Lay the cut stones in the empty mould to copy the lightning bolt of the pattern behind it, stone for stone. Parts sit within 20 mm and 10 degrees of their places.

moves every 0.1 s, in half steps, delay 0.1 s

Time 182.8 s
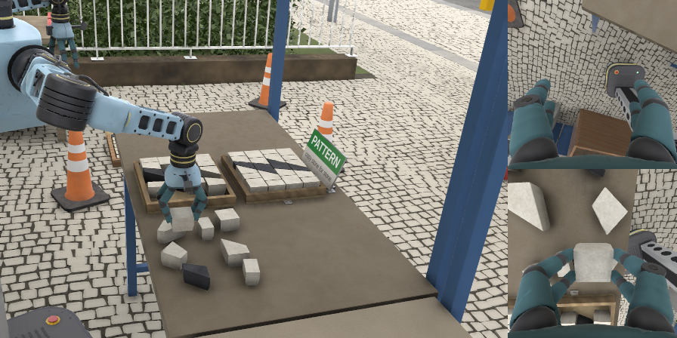C526 R468677550500600499404500472048t519470631i519534631m481533631r481469631e421593498 L346639728500600500562500421112t519566631i519434631m481434631r481566631e275602706

R445498634503498500500
R445498634503496500500
R445498634
R445500634
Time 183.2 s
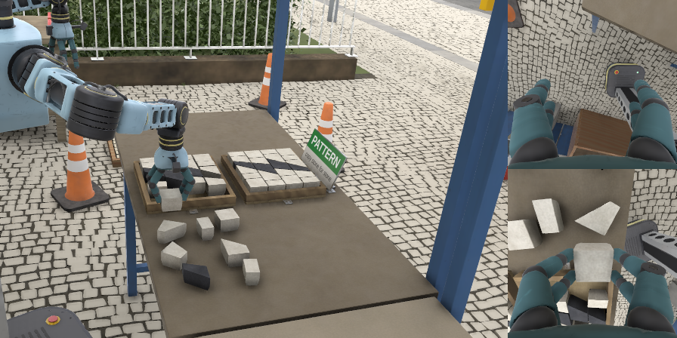C526 R457677577500600499404500470048t519470631i519534631m481533631r481469631e436603508 L346639728500600500562500421112t519566631i519434631m481434631r481566631e274602706

R447500627503498500500e576558588
R462500589
hold
R493498511
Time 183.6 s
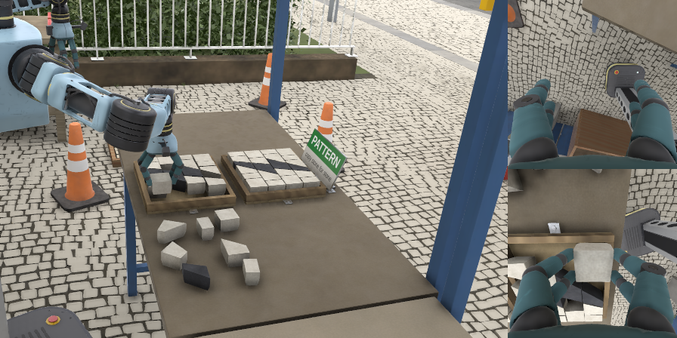C526 R448677596500600500405500470048t519470631i519534631m481533631r481469631e446611521 L346639728500600500562500421112t519566631i519434631m481434631r481566631e274601706

hold
hold
hold
hold
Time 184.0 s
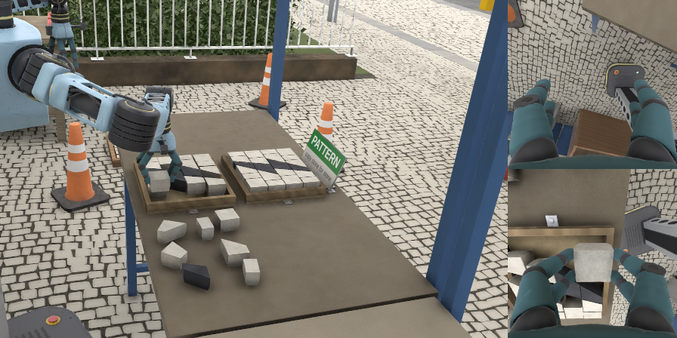C526 R448677597500600501405500469048t519470631i519534631m481533631r481469631e446611521 L346639728500600500562500421112t519566631i519434631m481434631r481566631e274601706

hold
R499496496
hold
hold
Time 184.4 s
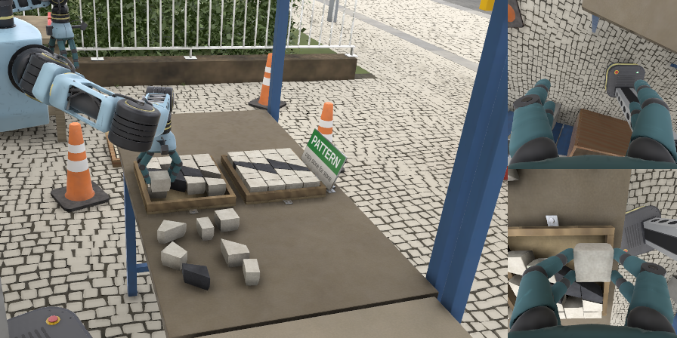C526 R448677597500600501405500469048t519470631i519534631m481533631r481469631e446611521 L346639728500600500562500421112t519566631i519434631m481434631r481566631e274601706

hold
hold
R502508496500498500500
R505516493500496500500
R504524492
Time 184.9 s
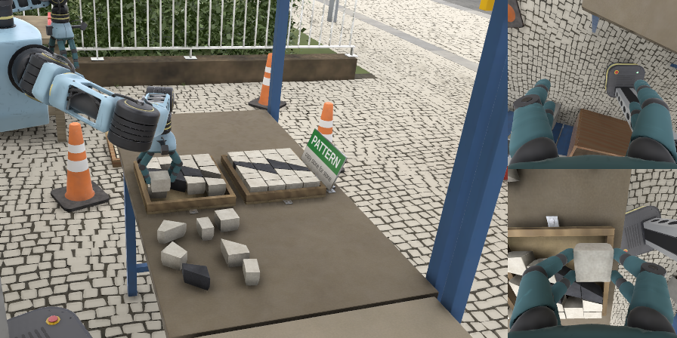C526 R449678596500600500405500469048t519470631i519534631m481533631r481469631e446611520 L346639728500600500562500421112t519566631i519434631m481434631r481566631e274601706

R502526496
R499528498
R497528500
R496528498
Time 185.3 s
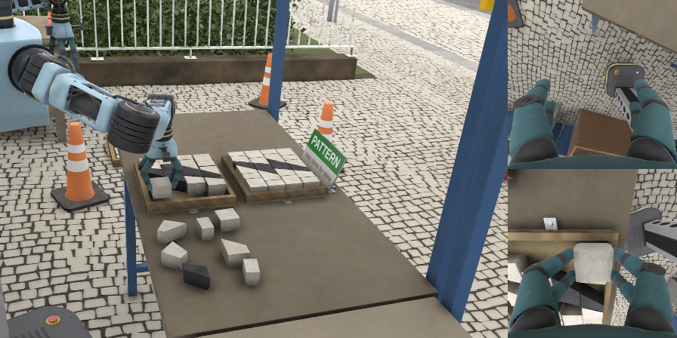C526 R449683596500600500405500468048t519470631i519534631m481533631r481469631e446612521 L346639728500600500562500421112t519566631i519434631m481434631r481566631e274601706

R499526498
R499522498
R499520498
hold
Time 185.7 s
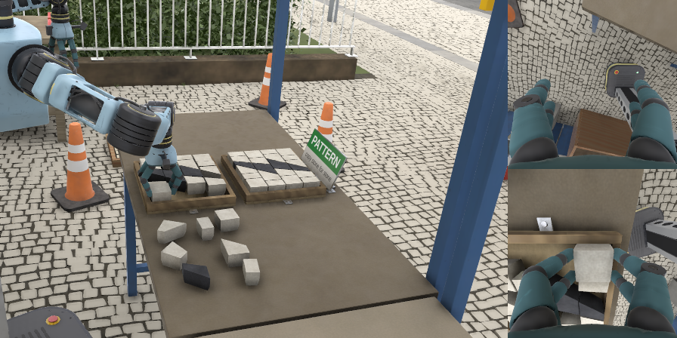C526 R449688596500600501405500468048t519470631i519534631m481533631r481469631e446614522 L346639728500600500562500421112t519566631i519434631m481434631r481566631e274601706

hold
hold
hold
R499500496499498498500t500512497i500481496m500481496r500517496
Rt500504499i500494499m500494499r500506499
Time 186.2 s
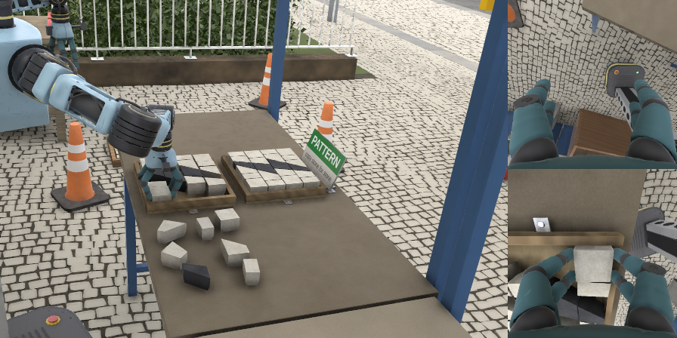C526 R449689596500600501405500468048t519470631i519534631m481533631r481469631e446614522 L346639728500600500562500421112t519566631i519434631m481434631r481566631e274601706

Rt500499500i500501500m500501500r500499500
R499494496t500497500i500503500m500503500r500497500
R499468496t500495500i500505500m500505500r500496500
R501446492500504500500t500489500i500510500m500510500r500490500
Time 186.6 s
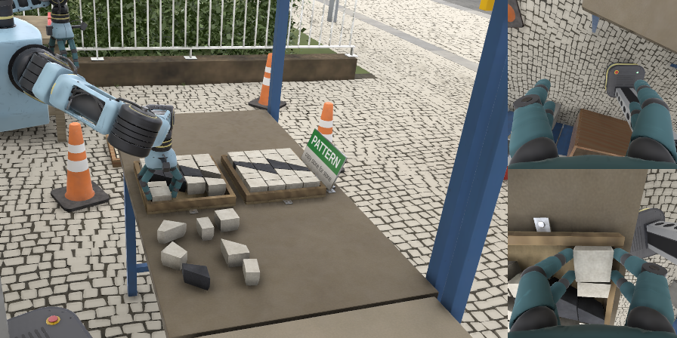C526 R449689596500600500406500467052t519467631i519536631m481535631r481467631e446614522 L346639728500600500562500421112t519566631i519434631m481434631r481566631e274601706

R512450459500530500500t500492500i500506500m500506500r500492500
R526472419500560500500i500502500r500495500
R536490390500580500500
R538498377500588500500
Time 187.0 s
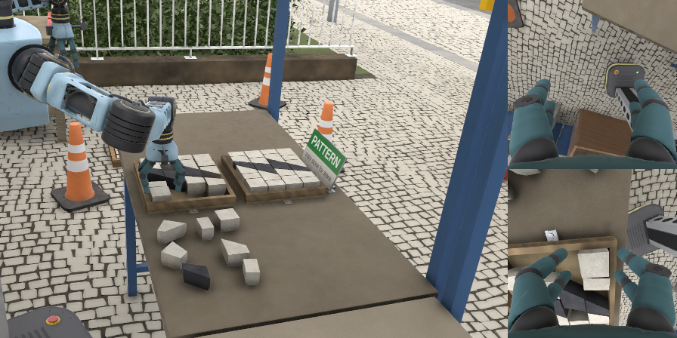C526 R452682588501600500401501488068t519458631i519542631m481542631r481459631e440606512 L346639728500600500562500421112t519566631i519434631m481434631r481566631e274601706

R540500376500590500500
R540500376500590500500
R541498377498588501500
R540498379500588500500e438460466
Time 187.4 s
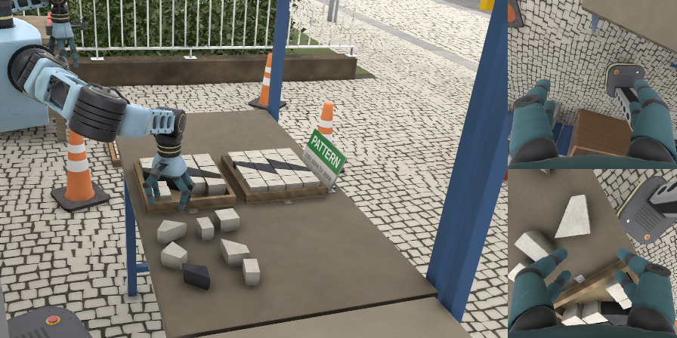C526 R460682566500600500409500541067t519458631i519542631m481542631r481459631e428596502 L346639728500600500562500421112t519566631i519434631m481434631r481566631e274601706

R538498377500588500500e444468473
R540498376500588500500e447474477
R540498376499588498500
R540500376497588500500
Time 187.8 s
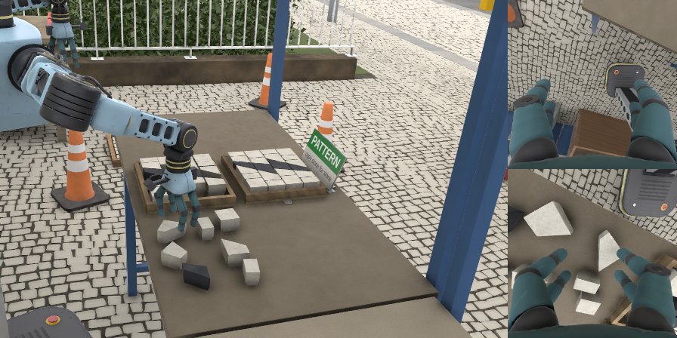C526 R468682545500600501443499582067t519458631i519542631m481542631r481459631e418591497 L346639728500600500562500421112t519566631i519434631m481434631r481566631e274601706

R538506377497588500500
R538512377500588500500
R540520379499588498500
R536524384499582498500
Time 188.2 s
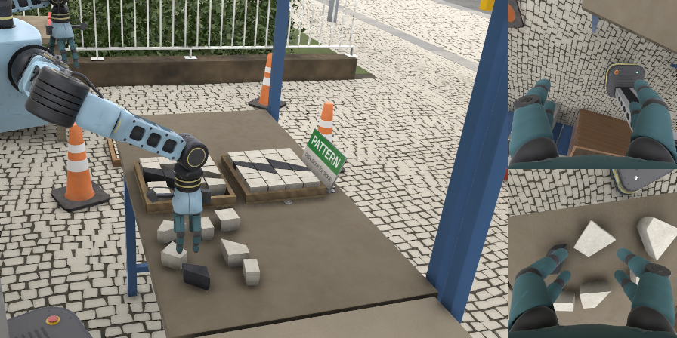C526 R476683524500600501494499600067t519458631i519542631m481542631r481459631e416589496 L346639728500600500562500421112t519566631i519434631m481434631r481566631e275602706

R526520419499558498500e504514499
R512510459e504512499
hold
hold
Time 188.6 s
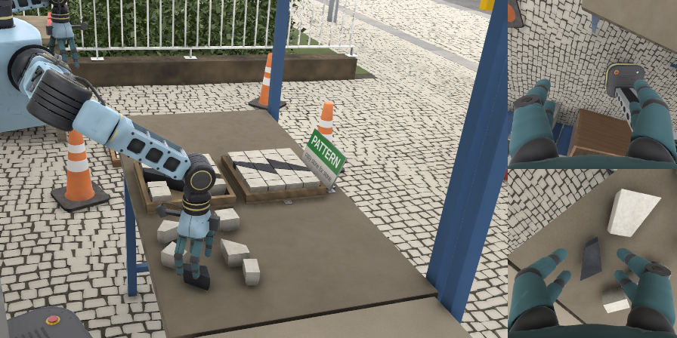C526 R481686511500600501525499597067t519458631i519542631m481542631r481459631e417591496 L346639728500600500562500421112t519566631i519434631m481434631r481566631e274601706

hold
hold
hold
R497516500t499512500i500489500m500488500r500512500
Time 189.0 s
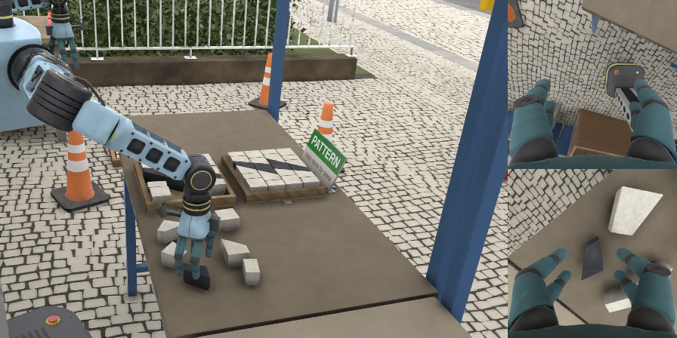C526 R481686511500600500526500597067t519458631i519542631m481542631r481459631e417591496 L346639728500600500562500421112t519566631i519434631m481434631r481566631e274601706

R496532501
R496530501t500512500i500489500m500488500r500512500
Rt500512500i500488500m500488500r500512500
Rt500512500i500487500m500488500r500512500
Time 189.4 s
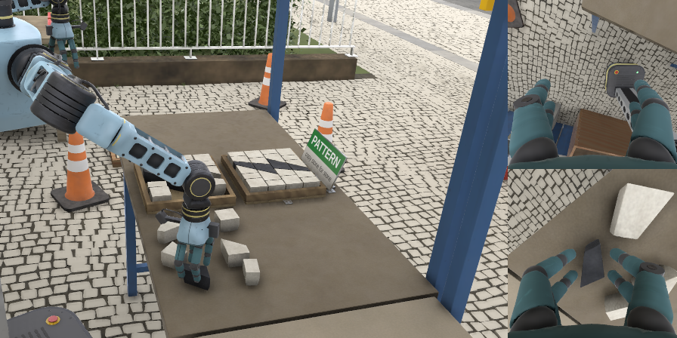C526 R480691511500600500526500597043t518471631i519531631m481530631r481470631e419592497 L346639728500600500562500421112t519566631i519434631m481434631r481566631e274601706

R499500498t500511500i500487500m500488500r500512500
Rt500501500i500497499m500496499r500504499
Rt500502498i500493497m500490496r500511496
R500500500t500508496i500486494m500481493r500519492
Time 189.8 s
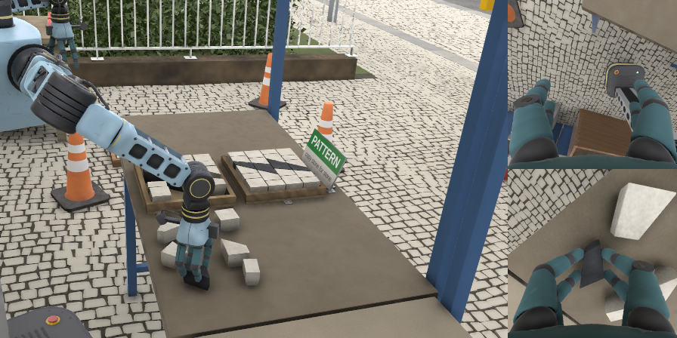C526 R480691511500600500525500597023t518481631i519520631m481524631r481476632e419592497 L346639728500600500562500421112t519566631i519434631m481434631r481566631e274601706

R500498500t500511495i500482492m500477491r500523490
R498486501t500509496i500484493
R498468501t500508497
R498434504
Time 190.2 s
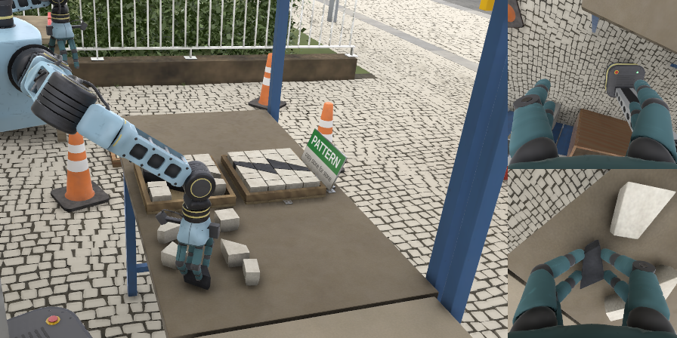C526 R481689511500600500526500597019t518483629i519518630m481523631r481477631e418592497 L346639728500600500562500421112t519566631i519434631m481434631r481566631e274601706

R497410513500496500500
R499422545500468500500
R501454582498436501500e507504502
R504482608500414500500e528516508
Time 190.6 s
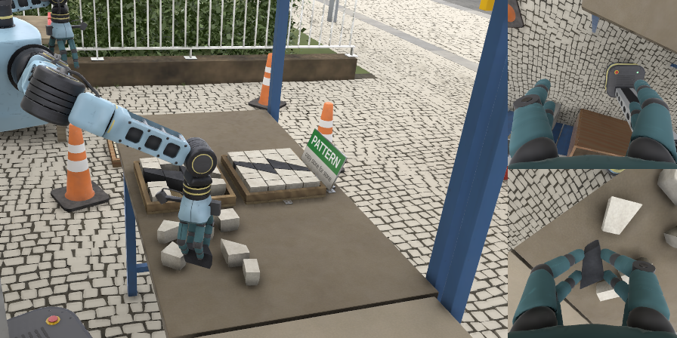C526 R480677518500600500509500600019t518482629i519518630m481523631r481477631e415589496 L346639728500600500562500421112t519566631i519434631m481434631r481566631e274601706

R508494616500406500500e539524512
R506498617500406500500e544526515
R503498617500404500500
R503498617500404500500
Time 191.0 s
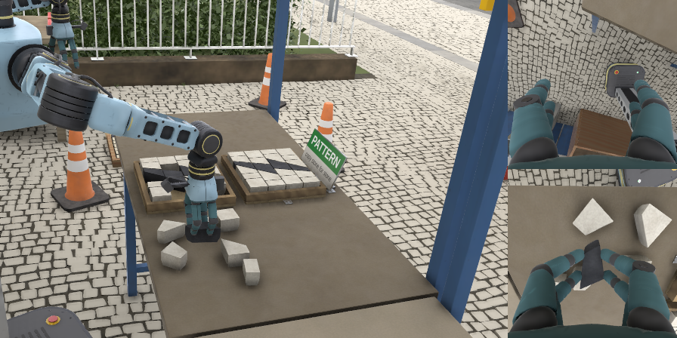C526 R481677538500600499454501589019t518482629i519518630m481523631r481477631e422593499 L346639728500600500562500421112t519566631i519434631m481434631r481566631e274601706

R503498617501404502500
R505498618503406500500
R505498618503406500500
R503498617502406499500
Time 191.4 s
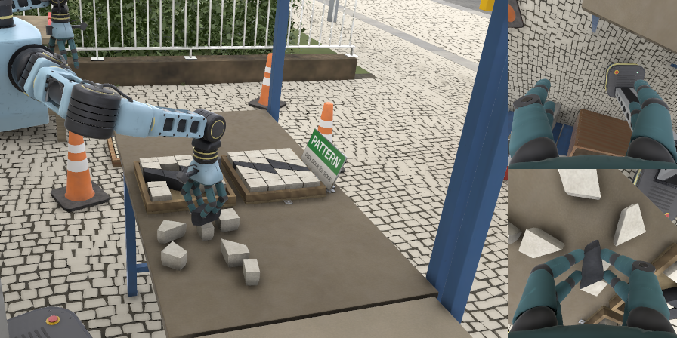C526 R482677557499600499416500555019t518482629i519518630m481523631r481477631e430598503 L346639728500600500562500421112t519566631i519434631m481434631r481566631e274601706

R505498616502404499500
R503498617502404499500
R503498617500404500500
R503496617502406499500
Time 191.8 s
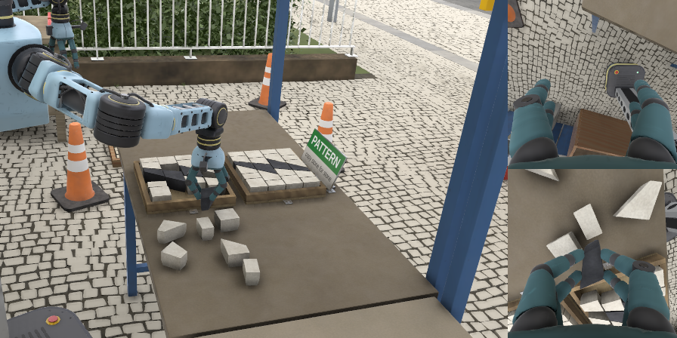C526 R482677580500600499400500492019t518482629i519518630m481523631r481477631e443607516 L346639728500600500562500421112t519566631i519434631m481434631r481566631e274601706

R503496617502406499500e553534583
R505496616502404499500e549528587
R505498616502404499500e545526595
R505498616502404499500e540524602
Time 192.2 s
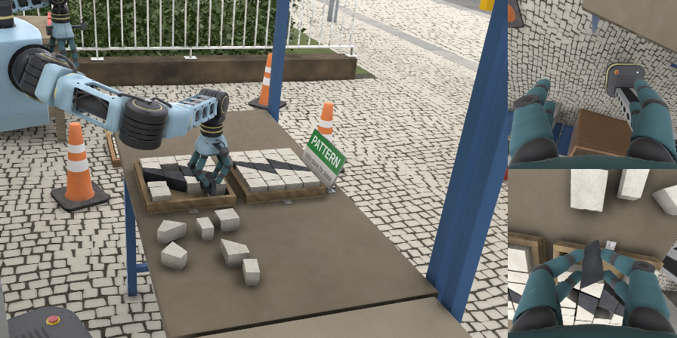C526 R483677598500600499417499445019t518482629i519518630m481523631r481477631e449612527 L346639728500600500562500421112t519566631i519434631m481434631r481566631e274601706

R503498617502406499500e533518603
R503500617502404499500
R504500608502410499500
R503500576502436499500
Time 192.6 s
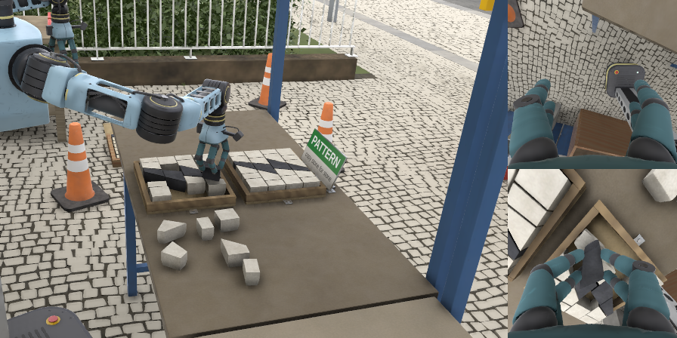C526 R483677621500600499467499406019t518482629i519518630m481523631r481477631e456616550 L346639728500600500562500421112t519566631i519434631m481434631r481566631e274601706

R499498537
hold
hold
hold
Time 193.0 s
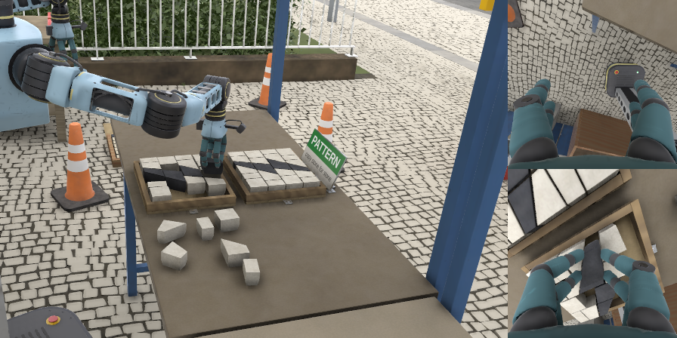C526 R483677626500600500481500402019t518482629i519518630m481523631r481477631e456616554 L346639728500600500562500421112t519566631i519434631m481434631r481566631e274601706

hold
hold
R502510499
R504522499500498500500
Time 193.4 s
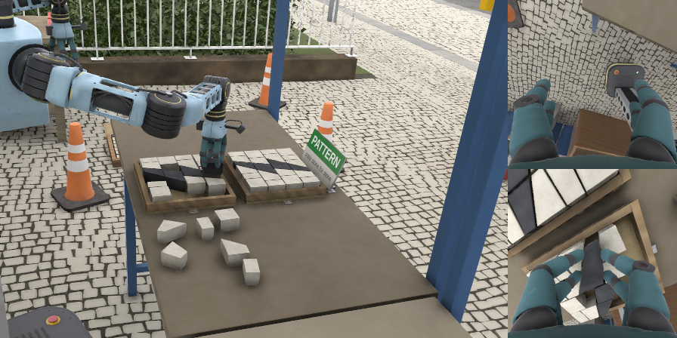C526 R483678626500600500481500402019t518482629i519518630m481523631r481477631e456617554 L346639728500600500562500421112t519566631i519434631m481434631r481566631e274601706

R503534497
R502540499
R499536498
R499524498
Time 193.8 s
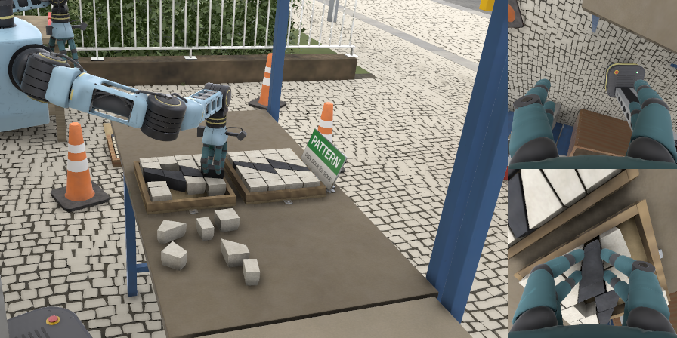C526 R484684626500600499481500402019t518482629i519518630m481523631r481477631e456619556 L346639728500600500562500421112t519566631i519434631m481434631r481566631e274601706

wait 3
R499498498
hold
R499500498t500505498i500489496m500482494r500517494
R499500498500498500500t500502500i500496499m500494499r500506499
Rt500499500i500501500m500501500r500499500
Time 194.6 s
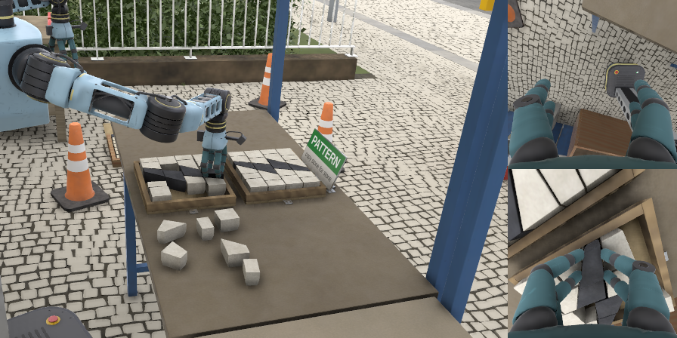C526 R484686626500600500482500402020t518482629i519518630m481524631r481477631e455620556 L346639728500600500562500421112t519566631i519434631m481434631r481566631e274601706

Rt500497500i500503500m500503500r500497500
Rt500495500i500505500m500505500r500495500
Rt500484501i500516501m500514500r500485500
R499496498m500516500r500484500
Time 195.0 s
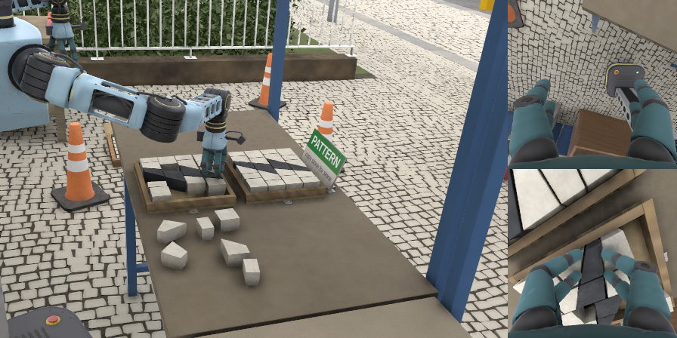C526 R484686626500600500482500402026t518479629i519521630m481526631r481475631e455620556 L346639728500600500562500421112t519566631i519434631m481434631r481566631e274601706

R499484498t500490501m500515499r500485499
R501470489500502500500m500503500r500494500
R510472450501516502500t500498500m500497500r500501500
R520484405501532502500t500499500r500504500
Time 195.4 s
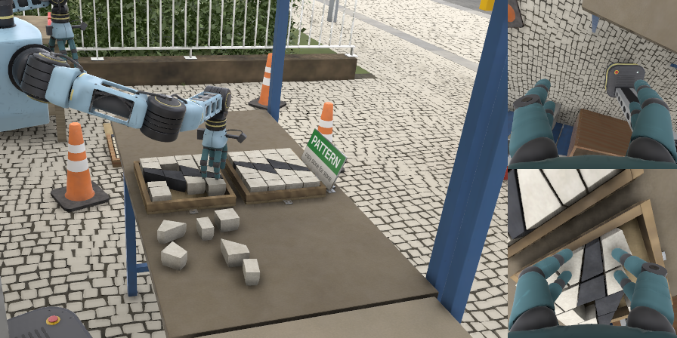C526 R484683625500600500482500402054t518465631i519535631m481541631r481459631e456618553 L346639728500600500562500421112t519566631i519434631m481434631r481566631e274601706

R529496372500542500500i500501500r500504500
R530500358500546500500m500498500
R530498358500546500500
R530498361498546501500
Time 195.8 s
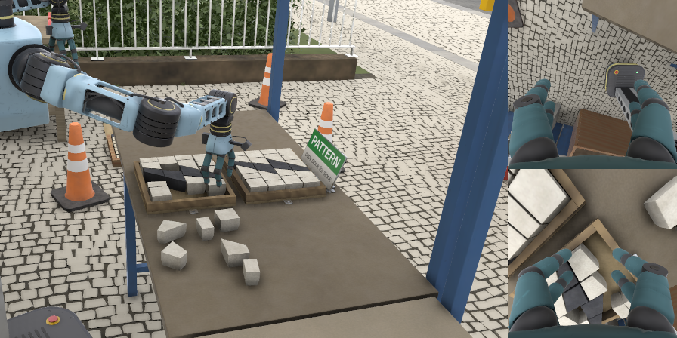C526 R490682604500600500458501409056t518464631i519536631m481537631r481463631e452615535 L346639728500600500562500421112t519566631i519434631m481434631r481566631e274601706

R530498361498544501500
R530500361500544500500
R532500359500544500500
R532500359500546500500
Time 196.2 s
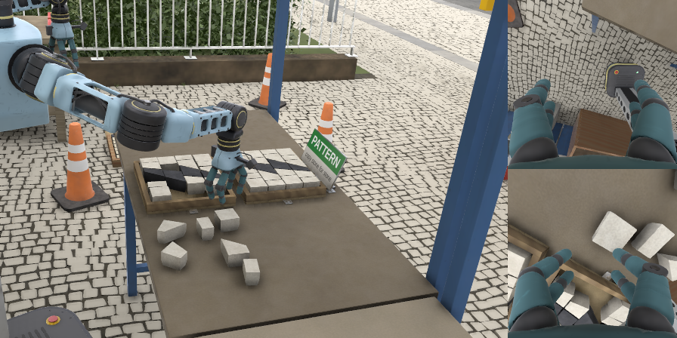C526 R496682580500600501435500424056t518464631i519536631m481537631r481463631e446611521 L346639728500600500562500421112t519566631i519434631m481434631r481566631e274601706

R530498361498546501500
R530498361497546500500
R530498361497544500500
R530498361499544498500
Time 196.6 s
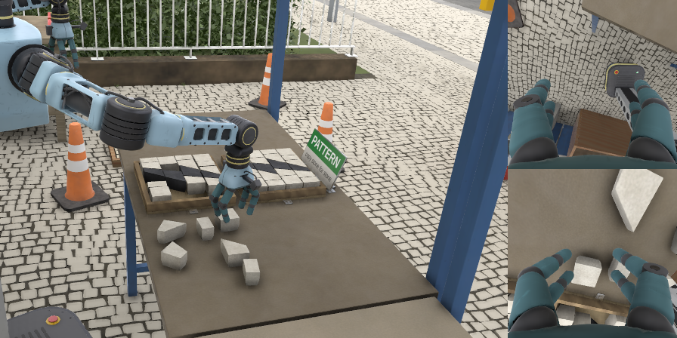C526 R502682556500600500416500445056t518464631i519536631m481537631r481463631e441607513 L346639728500600500562500421112t519566631i519434631m481434631r481566631e274601706

R530504361500544500500
R530510361499546498500
R530520361499546498500
R528526368499542498500
